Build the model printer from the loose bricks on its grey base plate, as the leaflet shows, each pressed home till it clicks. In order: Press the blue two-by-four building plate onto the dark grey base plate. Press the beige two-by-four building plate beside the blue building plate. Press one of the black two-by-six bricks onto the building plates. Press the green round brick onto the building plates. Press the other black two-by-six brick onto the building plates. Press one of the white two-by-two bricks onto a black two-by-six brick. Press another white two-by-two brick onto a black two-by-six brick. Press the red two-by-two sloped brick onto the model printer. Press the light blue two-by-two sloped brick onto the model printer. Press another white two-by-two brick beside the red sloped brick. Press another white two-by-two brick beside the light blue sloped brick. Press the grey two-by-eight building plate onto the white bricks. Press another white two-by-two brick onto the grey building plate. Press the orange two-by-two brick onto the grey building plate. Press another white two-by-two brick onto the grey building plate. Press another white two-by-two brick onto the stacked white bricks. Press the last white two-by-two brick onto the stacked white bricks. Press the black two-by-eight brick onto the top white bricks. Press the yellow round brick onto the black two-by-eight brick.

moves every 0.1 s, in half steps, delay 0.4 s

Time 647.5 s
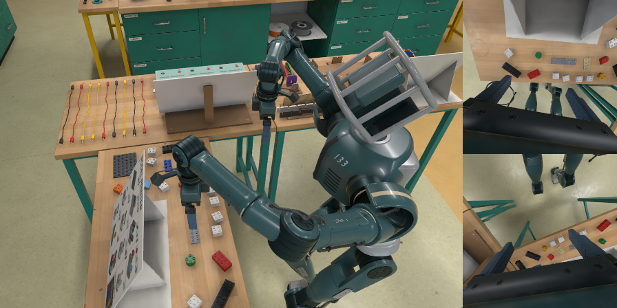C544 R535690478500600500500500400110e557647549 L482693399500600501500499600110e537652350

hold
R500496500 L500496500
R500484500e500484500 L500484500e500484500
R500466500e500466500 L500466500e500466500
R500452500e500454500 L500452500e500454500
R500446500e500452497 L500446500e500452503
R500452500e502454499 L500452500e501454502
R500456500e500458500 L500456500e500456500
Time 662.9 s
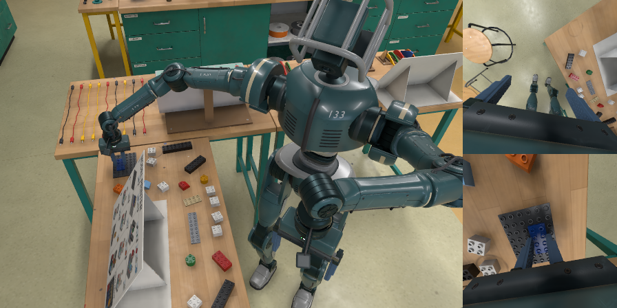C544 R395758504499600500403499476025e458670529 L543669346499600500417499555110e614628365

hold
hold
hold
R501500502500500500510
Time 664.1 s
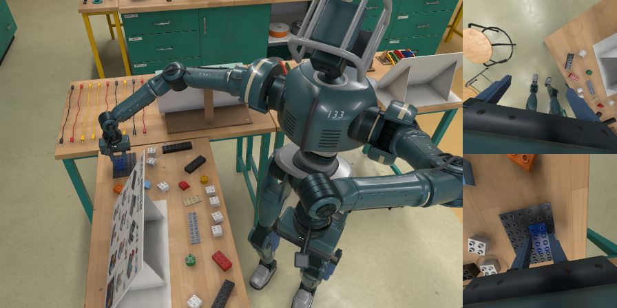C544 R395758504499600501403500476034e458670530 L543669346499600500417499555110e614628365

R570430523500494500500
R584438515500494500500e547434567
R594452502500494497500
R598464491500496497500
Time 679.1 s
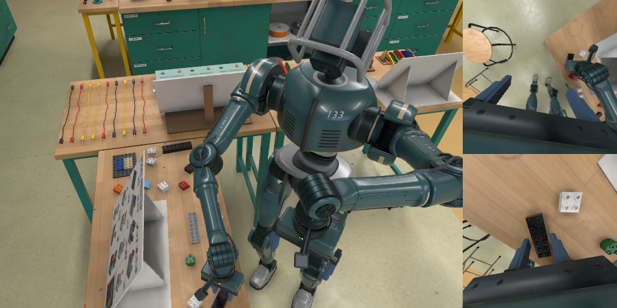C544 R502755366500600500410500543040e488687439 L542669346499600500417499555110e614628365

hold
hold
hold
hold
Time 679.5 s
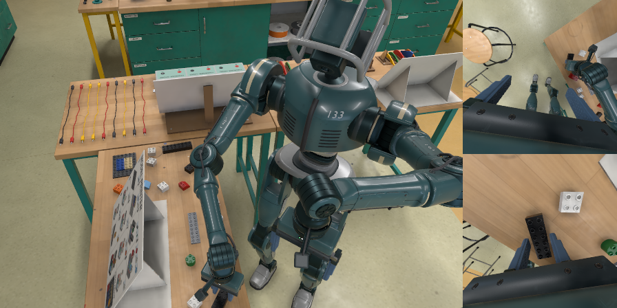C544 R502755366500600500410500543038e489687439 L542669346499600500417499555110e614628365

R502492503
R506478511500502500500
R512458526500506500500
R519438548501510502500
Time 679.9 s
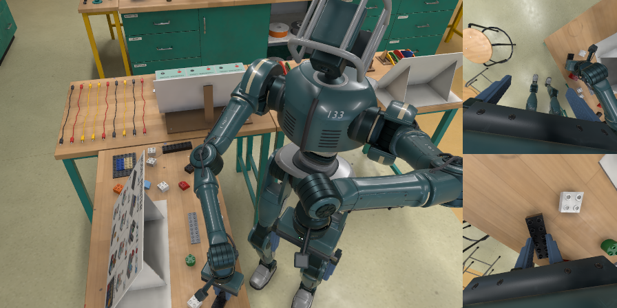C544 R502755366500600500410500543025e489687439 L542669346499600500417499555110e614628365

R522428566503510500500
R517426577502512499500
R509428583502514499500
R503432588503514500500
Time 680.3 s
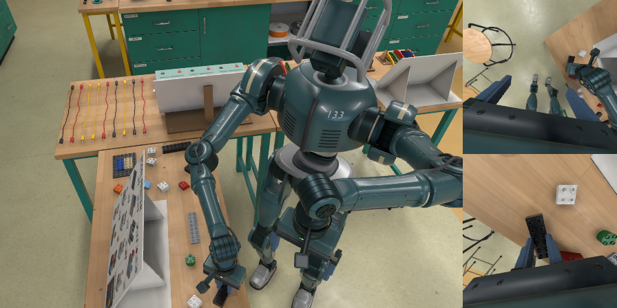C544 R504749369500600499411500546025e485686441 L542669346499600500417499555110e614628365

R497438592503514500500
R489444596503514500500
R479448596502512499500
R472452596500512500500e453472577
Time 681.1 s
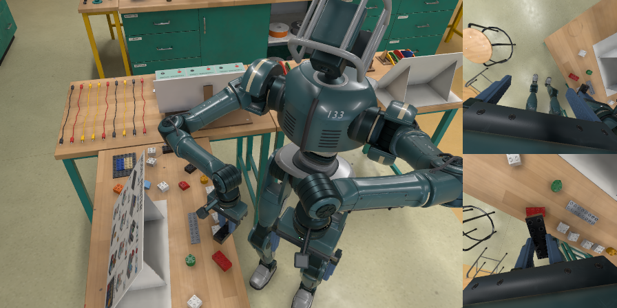C544 R504722405500600499421501561025e462679465 L542669346499600500417499555110e614628365

R447480597502514499500
R443482595503512500500
R439486593503512500500
R437492592502514499500
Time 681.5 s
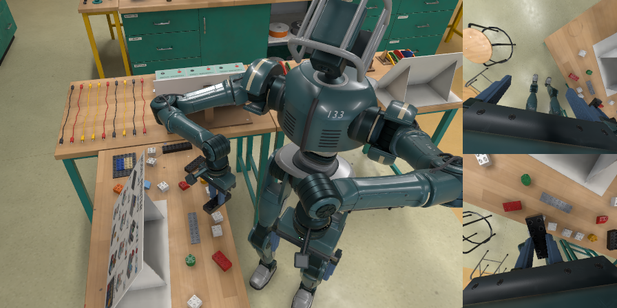C544 R496715426500600499428501569025e454673484 L542669346499600500417499555110e614628365

R434496589500514500500
R432500586500514500500
R428504584502512499500
R425508581501512502500
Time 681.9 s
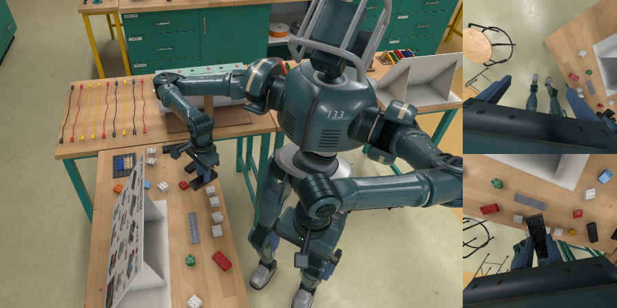C544 R484711446500600500434500576025e452667510 L542669346499600500417499555110e614628365

R423512577501514502500
R421518574500514500500
R417522569500514500500
R416528565500514500500
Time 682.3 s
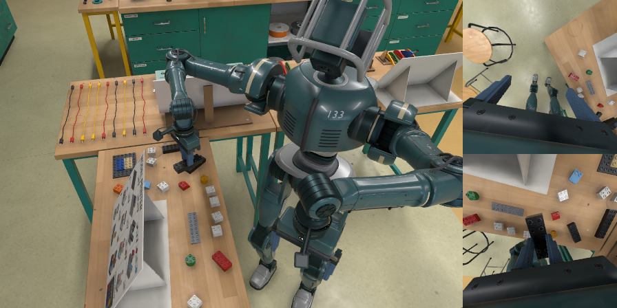C544 R469712464501600500442501582025e460659536 L542669346499600500417499555110e614628365

R414532559501514502500e518490517
R413538555501512502500e506498505
R412542546500512500500e497508500
R410548540498514501500
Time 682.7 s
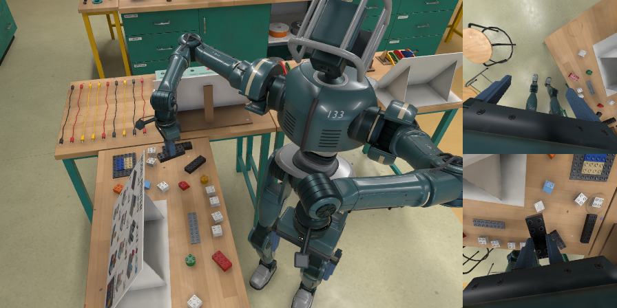C544 R450717480501600500452501588025e472650552 L542669346499600500417499555110e614628365

R411554531500514503500
R414562525501514502500
R415566513500514500500
R418570504500514500500
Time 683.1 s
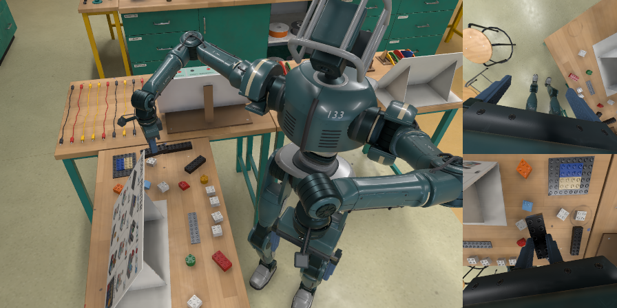C544 R434724490501600500459501591025e472651552 L542669346499600500417499555110e614628365

R425570496498512501500
R434566489500510503500
R452554486501508502500
R473538488500506500500
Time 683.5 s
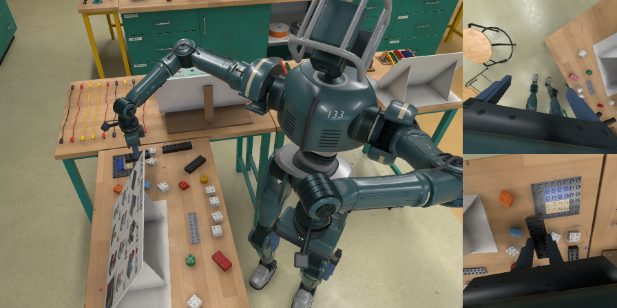C544 R413739495501600500470500595025e464657543 L542669346499600500417499555110e614628365

R488524491
R496510495
hold
hold
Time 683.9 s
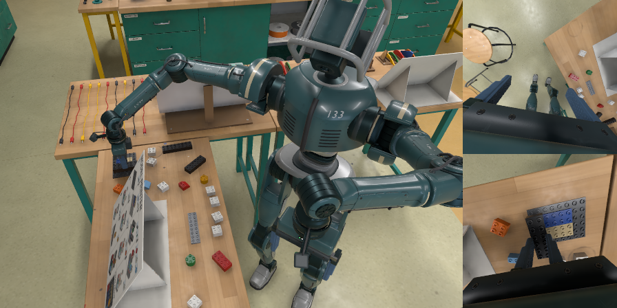C544 R403750494500600501475500597025e459663534 L542669346499600500417499555110e614628365

hold
hold
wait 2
R499502498
R498506497497502500500
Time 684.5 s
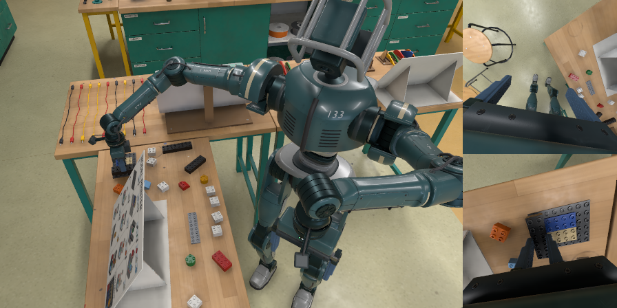C544 R402752493500600500476500597025e458665532 L542669346499600500417499555110e614628365

R499508498
R498506501500500500500
R501504502
R502502503
R498502501
R494504499
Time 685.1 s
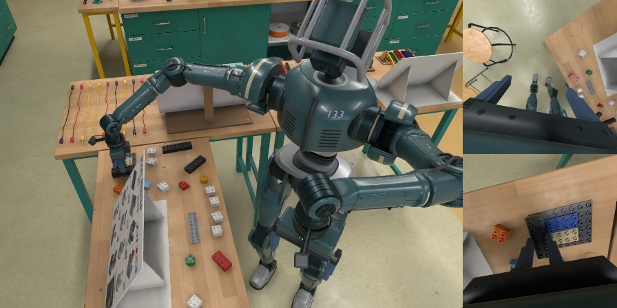C544 R402753493500600499477501597025e458666531 L542669346499600500417499555110e614628365

R496510498
R502520499
R502528499
R503536500
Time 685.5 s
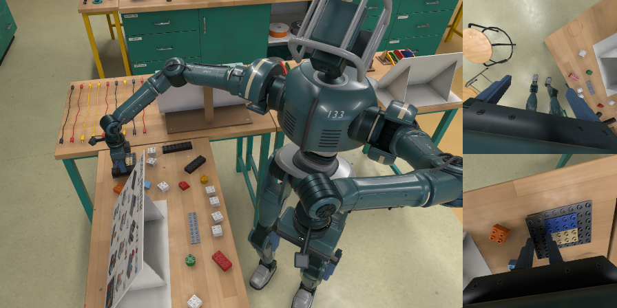C544 R401753493501600499477501597025e458666531 L543669346499600500417499555110e614628365

hold
hold
R503516500
R503502500
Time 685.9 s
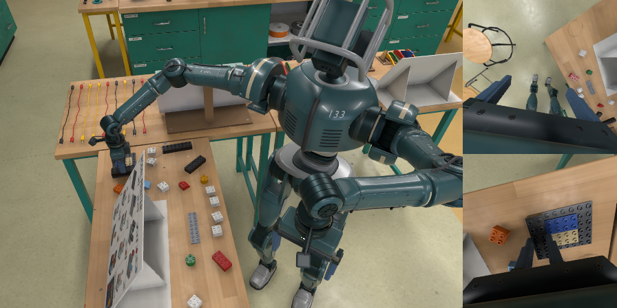C544 R401754493499600499477501597025e458667531 L543669346499600500417499555110e614628365

R503500500
hold
R502500499
hold
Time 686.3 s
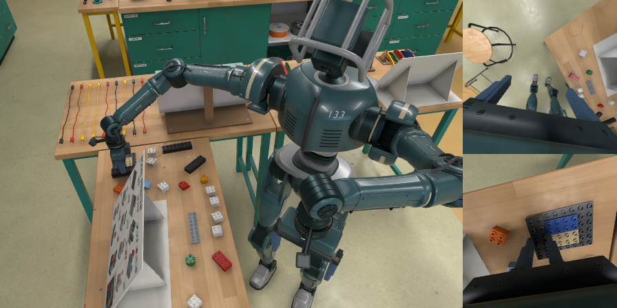C544 R401754493499600499477501597025e458667531 L543669346499600500417499555110e614628365

hold
R500500500500500500510
R500500500500500500509
hold
hold
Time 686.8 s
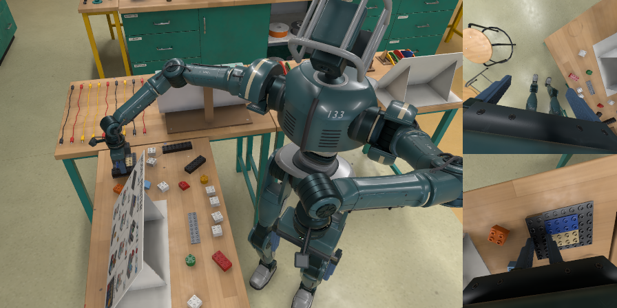C544 R402754493500600499477501597025e458667531 L543669346499600500417499555110e614628365

R503498500
R508488504500498500500
R521478512500496500500
R554476525500490500500
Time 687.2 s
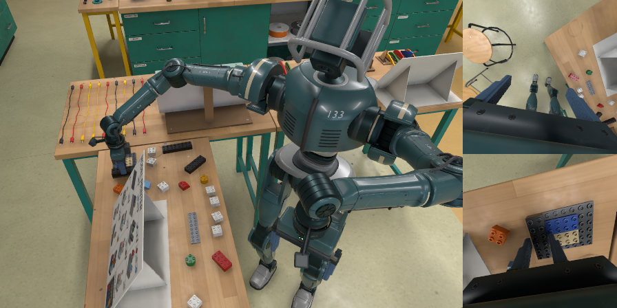C544 R401754493500600499477501597034e458666531 L542669346499600500417499555110e614628365

R585480534500484500512
R603482528500482500500
R608484514500480500500
R609486496502480499500e535468544
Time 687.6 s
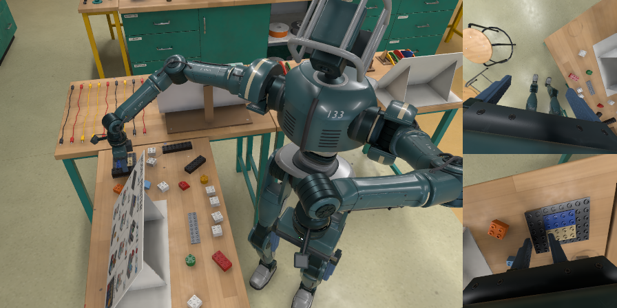C544 R405751494500600499475501597034e459664534 L542669346499600500417499555110e614628365

R607488480502480499500e527476530
R603490461500482500500e515484514
R601492452502482499500e503494500
R592492439502482499500e490512490
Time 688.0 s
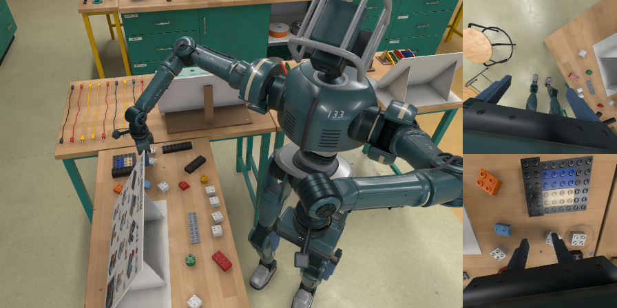C544 R426748499500600499461501592046e467653547 L543669346499600500417499555110e614628365

R583496428500480500500
R577500420500480500500
R571500415500482500500
R565500409500482500500
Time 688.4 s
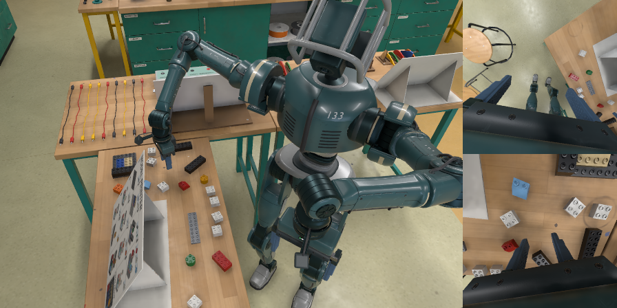C544 R448745491500600500450500586046e471650551 L543669346499600500417499555110e614628365

R558502404500480500500
R552504399499480498500
R545504397499482498500
R538506394500482500500e471554392
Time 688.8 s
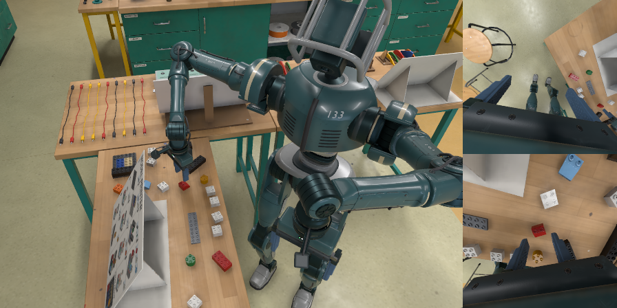C544 R466745471500600500437500577046e463660540 L542669346499600500417499555110e614628365

R531508392500482500500
R523508390500484500500
R519510391500486500500
R512510389
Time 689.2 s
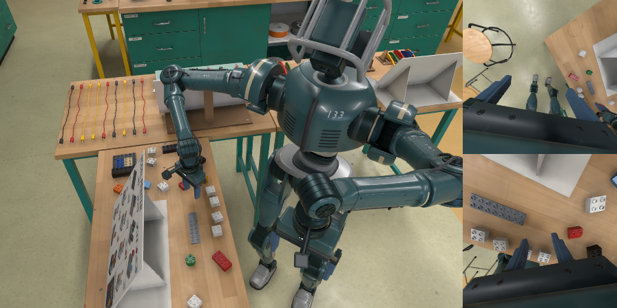C544 R475745452500600500428500569046e456670526 L542669346499600500417499555110e614628365

R505510389499498498500
R498512390
R491514392
R487514402
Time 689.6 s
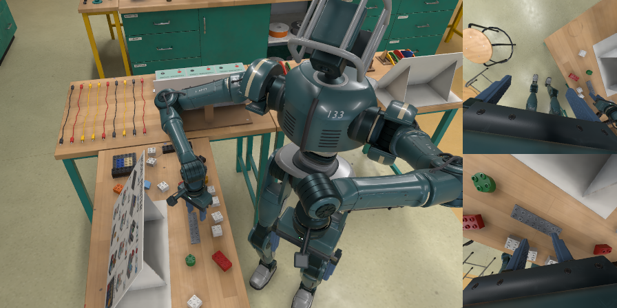C544 R480748426500600501420499560046e454681496 L542669346499600500417499555110e614628365

R485512419
R486508441
R489506466
R494504485
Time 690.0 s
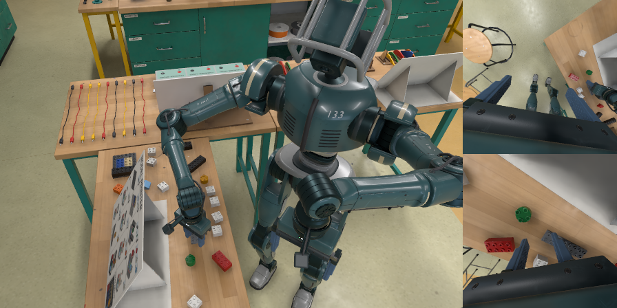C544 R479750406500600501420500560046e458685480 L542669346499600500417499555110e614628365

hold
hold
hold
hold
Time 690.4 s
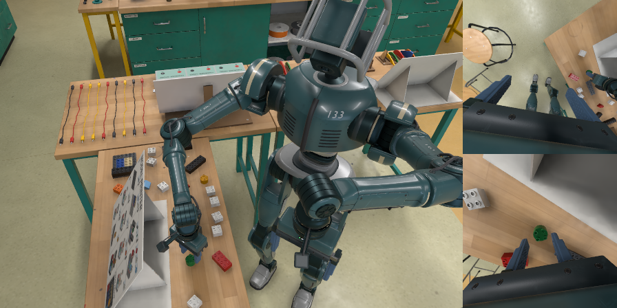C544 R476751395500600500420500560046e463686469 L542669346499600500417499555110e614628365

hold
R498502501
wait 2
R498502501
R498514501502498499500
R498528501502496499500
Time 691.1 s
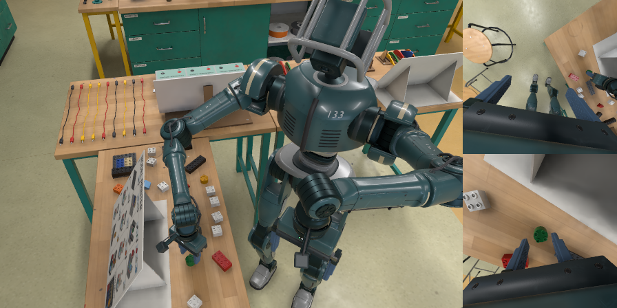C544 R476752395500600500420500560046e463686469 L542669346499600500417499555110e614628365

R500532500
R500526500
R500514500
R500506500
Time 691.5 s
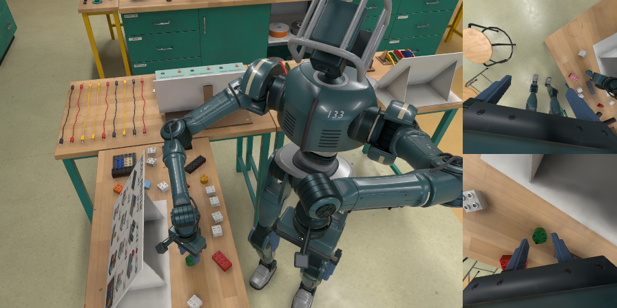C544 R475754395500600501420500560046e463686469 L542669346499600500417499555110e614628365

R500502500
R500502500500500500460
R500500500500500500460
R500500500500500500460
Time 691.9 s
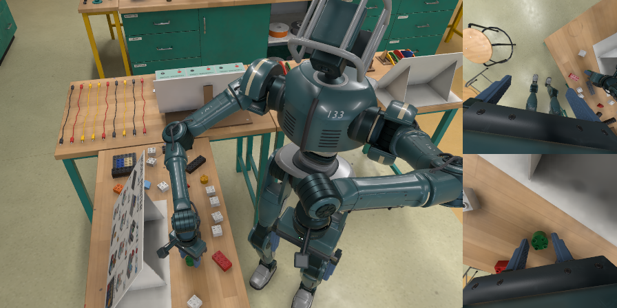C544 R475758395500600501419500559046e464688468 L542669346499600500417499555110e614628365

R500500500500500500467
hold
hold
R500498500
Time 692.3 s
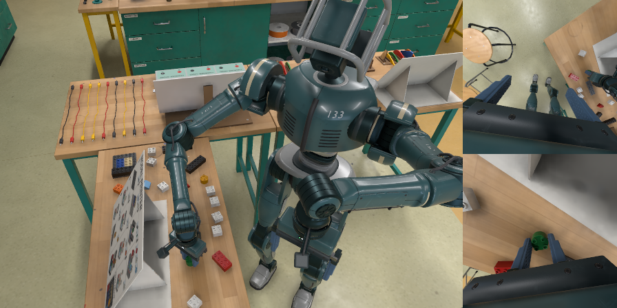C544 R476758395500600501419500559031e464689468 L542669346499600500417499555110e614628365

R505486506
R509468516500496500500
R521446534498492501500
R529432553500488500500
R530424567500486500500
R526424575502484499500
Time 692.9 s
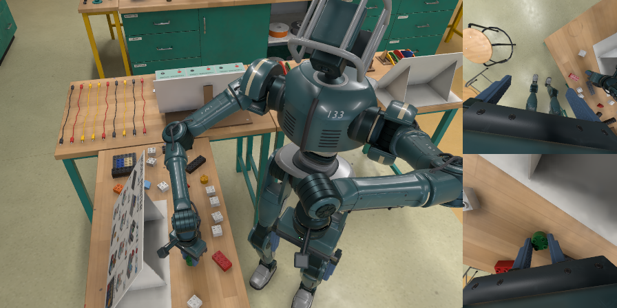C544 R476758396500600501419500559030e464688469 L542669346499600500417499555110e614628365

R518428581502484499500
R512432586502486499500
R503438590502486499500
R495440594502484499500
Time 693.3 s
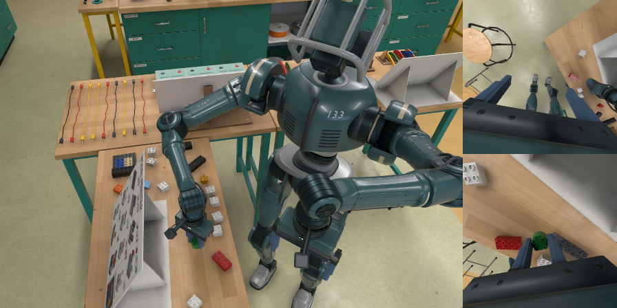C544 R481744406500600500415500552030e458683478 L542669346499600500417499555110e614628365

R486446595502484499500
R480452597502486499500
R473460600503486500500
R467464600501484502500
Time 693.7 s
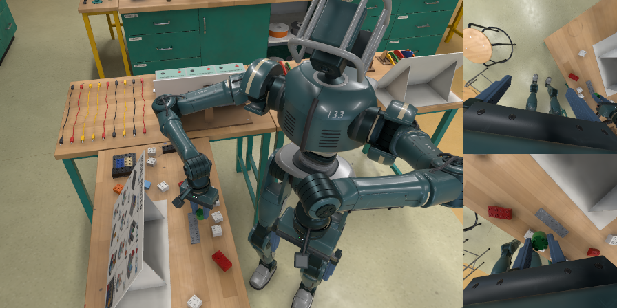C544 R484728426500600499409500542030e452674498 L542669346499600500417499555110e614628365

R459470598500484500500
R453476597502486499500
R447484597502486499500
R445490593502486499500
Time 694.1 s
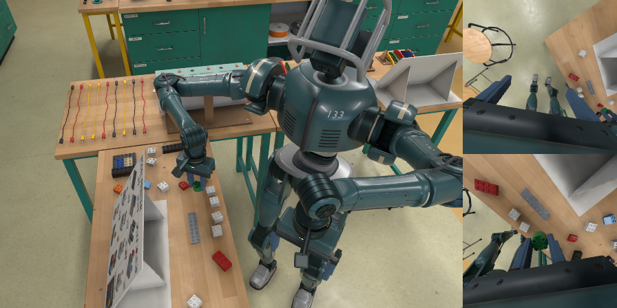C544 R479719446500600500405500532030e454666521 L542669346499600500417499555110e614628365

R440496590500486500500e565464587
R433502587500484500500
R429508583500484500500
R427514579502486499500
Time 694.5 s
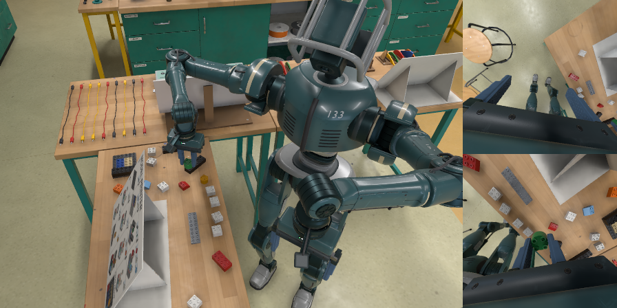C544 R469714467500600500402500521030e465656544 L542669346499600500417499555110e614628365

R422522573500486500500
R417528567500484500500
R415536561501484502500e502504503
R415542553501486502500
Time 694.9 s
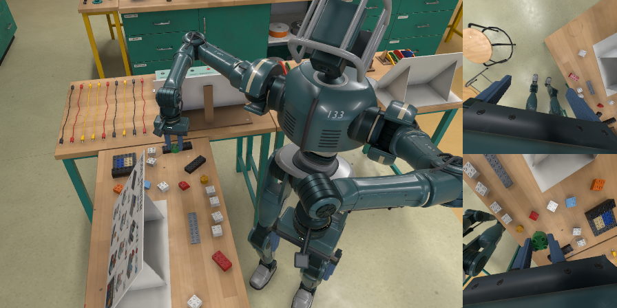C544 R456715482500600500401501512030e475651555 L542669346499600500417499555110e614628365

R415548543498486501500
R415554536498484501500
R414560525500484500500
R413566517501486502500
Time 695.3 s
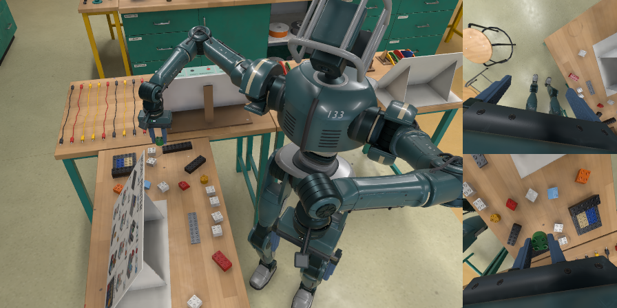C544 R437722499501600500400501500030e478649558 L542669346499600500417499555110e614627365

R418572507500486503500
R422574499498486501500
R431568491500486500500
R442562486501488502500
